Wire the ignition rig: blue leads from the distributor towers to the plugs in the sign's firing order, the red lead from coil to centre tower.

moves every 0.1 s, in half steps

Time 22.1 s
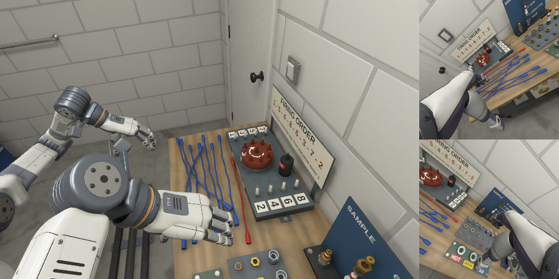C542 R483602300500600500598500518096t515488623i521606624m504606625r487607622l472604602e450567213 L426622380500600500402500482096t515512623i521394624m504394625r487393622l472396602e343626399

hold
Lm500502500
Li498500500m500519499r500511501l500502501
Li496500500m500544485r500542494l502524507
Li495500500m501555462r502563467l506554496
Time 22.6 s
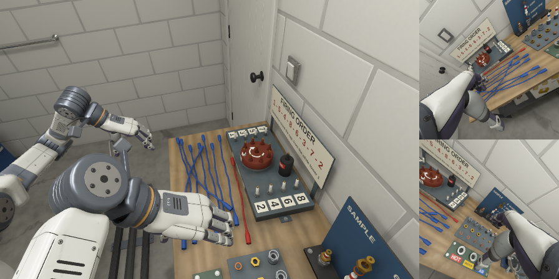C542 R483602300500600500598500518096t515488623i521606624m504606625r487607622l472604602e450567213 L426622380500600500402500483086t515512623i518395624m504428617r487423620l473411608e343626399

Lm502541456r503551448l507561468
Li498500500m502518469l505539455
Lm501504487l501511465
Lm500501494l500500486
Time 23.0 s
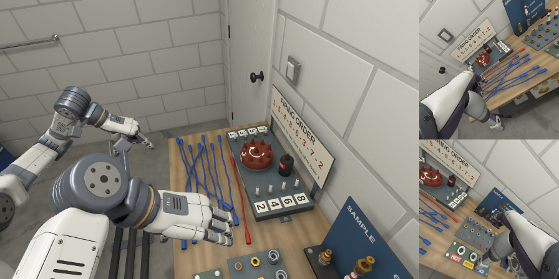C542 R483602300500600500598500518096t515488623i521606624m504606625r487607622l472604602e450567213 L426622380500600500402500482072t515512623i516395624m506456578r490461571l478462564e343626399

Lm500500495r500499495l501500495
Rm500498500 Ll501499496
Ri498500500m500481499r500489501l500498501 Ll500499497
Ri496500500m500456485r500458494l502476507
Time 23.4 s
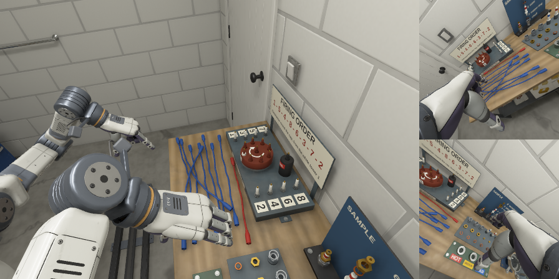C542 R483602300500600500598500518096t515488623i520606624m504594625r487599622l472602603e450567213 L426622380500600500402500483072t515512623i515394624m506456574r490460566l479461560e343626399

Ri495500500m502445462r502437467l506446496
Rm502459456r503449447l507439468
Ri498500500m502482469r502477457l505461455
Rl501489465
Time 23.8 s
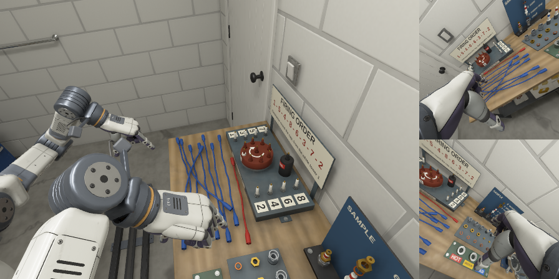C542 R483602300500600500598500518072t515488623i516605624m506544580r490540572l479537570e450567213 L426622380500600500402500483072t515512623i515394624m506456574r490460566l478461560e343626399

Rm500499494r500500496l500501484
Rt500501500i500499500m500500495r500501495 Lt500499500i500501500
Rt500511501i500489501l501500497 Lt500488501i500511501
Rt500514501i500488501 Lt500488501i500512501
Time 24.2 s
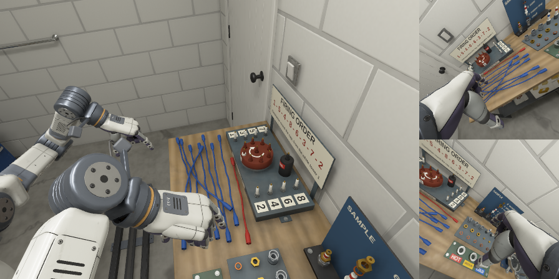C542 R483602300500600500598500518062t515494624i516598625m506544574r490541567l479539561e450567213 L426622380500600500402500483061t515505624i516402625m506456574r490460566l478461560e343626399

R503500501t500515501i500485501r500500499 L503500501t500485501i500515501
Rt500513500i500486500 Lt500487500i500514500
Rt500513500i500487500 Lt500487500i500513500
Rt500513500i500488500 Lt500487500i500512500
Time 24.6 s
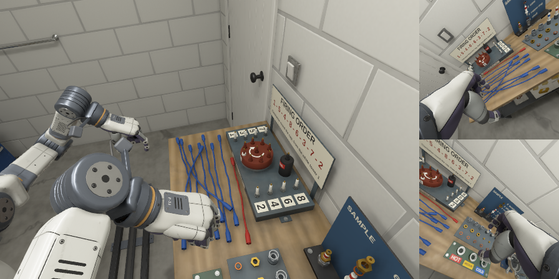C542 R483602300500600500598500518036t515511624i516581625m506544574r490540566l479539560e450567213 L426622380500600500402500482037t515489624i516419625m506456574r490460566l478461560e343625399

Rt500512500i500488500 Lt500488500i500512500
Rt500510500i500488500 Lt500490500i500512500
Rt500509500i500495500 Lt500491500i500504500 B500502500
Rt500504500i500495500 Lt500493500i500504500 B500509499
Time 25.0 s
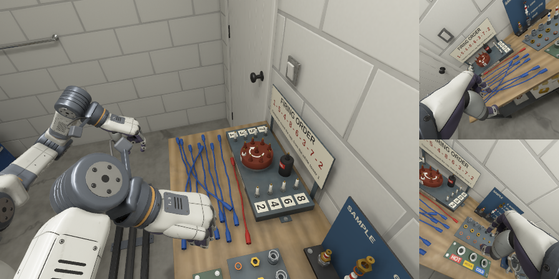C542 R483602300500600500598500518018t515524624i516570625m506543574r490540566l479539560e450567213 L426622380500600500402500483019t515477624i516430625m506456574r490460566l478461560e343625400

Rt500503500i499497500 Lt500497500i499503500 B500520498
Rt500503499i500495499l500500499 Lt500498499i500504499 B500530496
Rt501517495i502483495m500500498r500500498l500500498 Lt501483495i502517495m500500498r500500498l500500498 B500540495
Rt500505499i500494499m501500500r500500499l500500499 Lt500493499i501507499m500500499r500500499l500500499 B500548495
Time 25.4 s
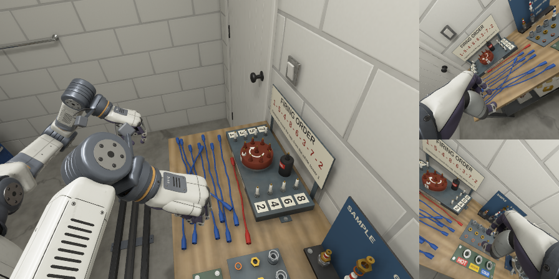C542 R481602312500600500599500516003t516533622i517558623m506543573r490540565l479539559e448567224 L425622393500600500401500484003t516466622i517441623m506457573r490460565l478461559e342625411

Rt501512497i501488497m500500498r500500498l500501498 Lt501484496i502515496m500500498r500500497l501500498 B500555494
Rt499492503i498510503m500500501r500500501l500500501 Lt499509503i498491503m500500502r500500501l501500501 B500561493
R499500503 B500565493
Rm500500502 Li498488503 B499568493
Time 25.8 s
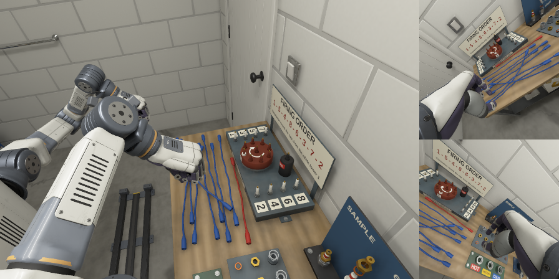C542 R477602336500600500599500514010t515529624i515564625m506543574r490540566l478539559e443567247 L423622418500600500401500486010t515471624i515436625m506456574r490460566l479461559e341625436

B498569492
B498570492
Ri500501500 B498567492
B498562493
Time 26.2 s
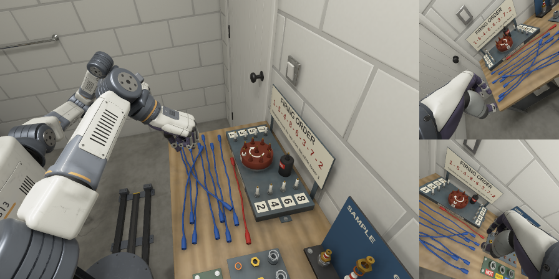C542 R473602362500600500599500512013t515527625i515566626m506543574r490540566l478539560e436567274 L421622445500600500401500488013t515473625i515433626m506456575r490460566l479461560e339625466

B498557494
B497551494
B497543495
L498498497 B498535496
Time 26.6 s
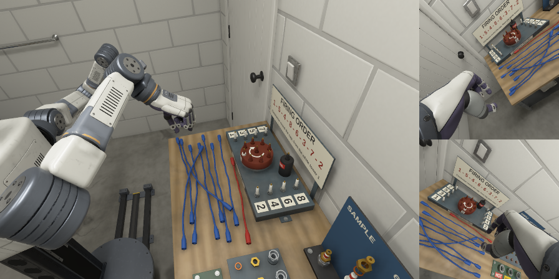C542 R470602380500600500599500510013t515527625i515566626m506543574r490540566l478539560e432567294 L419622464500600500401500490013t515473625i515433626m506456575r490460566l479461560e337625487

B499525497
B499515498
hold
hold
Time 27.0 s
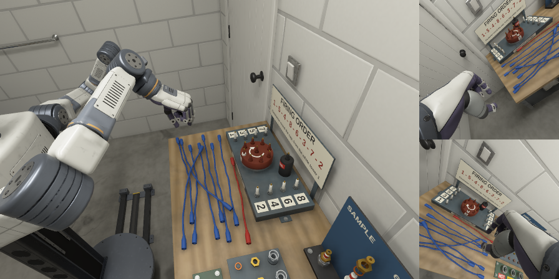C542 R469602385500600500599500510013t515527625i515567626m506543574r490540566l478539560e430567301 L419622469500600500400500490013t515473625i515433626m506456575r490460566l479461560e337626495

hold
hold
hold
hold
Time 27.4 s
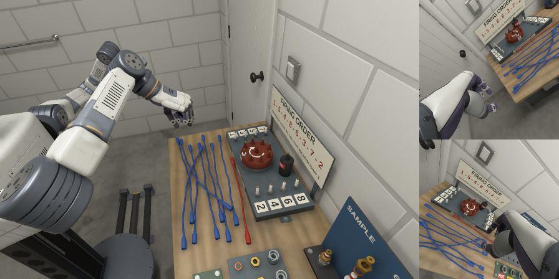C542 R469602385500600500599500510013t515527625i515567626m506543574r490540566l478539560e430567300 L419622469500600500400500490013t515473625i515433626m506456575r490460566l479461560e337625494

hold
hold
hold
hold
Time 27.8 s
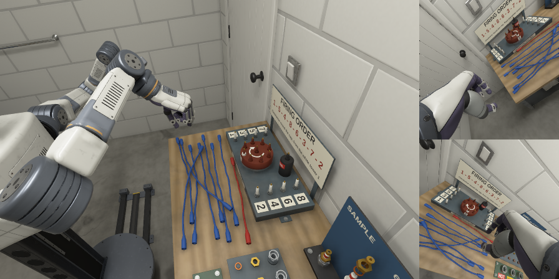C542 R469602384500600500599500510013t515527625i515567626m506543574r490540566l478539560e430567301 L419622469500600500400500490013t515473625i515433626m506456575r490460566l479461560e337625495

hold
R500506500e500506500 L500506500e500506500
R500520500e500520500 L500520500e500520500
R500536500e500536500 L500536500e500536500
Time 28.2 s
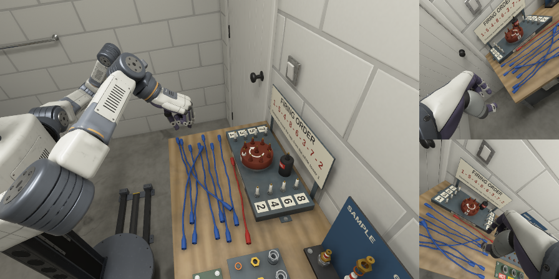C542 R469604385500600500599500510013t515527625i515567626m506543574r490540566l478539560e430569301 L419625469500600500400500490013t515473625i515433626m506456575r490460566l479461560e337627495

R500550500e502546499 L500550500e499550498
R500556500e502548499 L500556500e498556497
R500550500e502546499 L500550500e499550498
R500542500e500544500 L500542500e500542500
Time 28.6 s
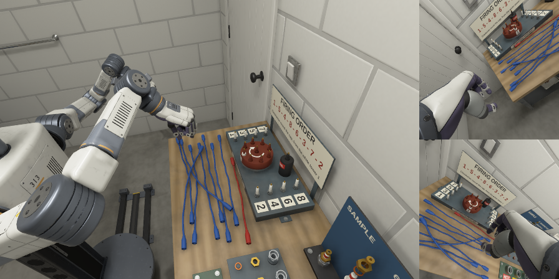C542 R469615385500600500600500510013t515527625i515567626m506543574r490540566l478539560e431578300 L419635469500600500400500490013t515473625i515433626m506456575r490460566l479461560e337638494

R500540500e500542500 L500540500e501540502
R500538500e498540501 L500536500e501536502
R500526500e497532502 L500526500e502526503
hold
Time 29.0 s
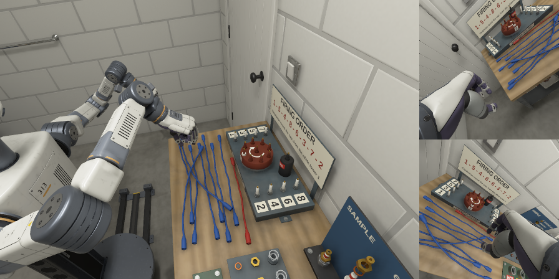C542 R469622385500600500599500510013t515527625i515567626m506543574r490540566l478539560e430587300 L419642469500600500400500490013t515473625i515433626m506456575r490460566l479461560e337645494

hold
hold
R500502500
hold
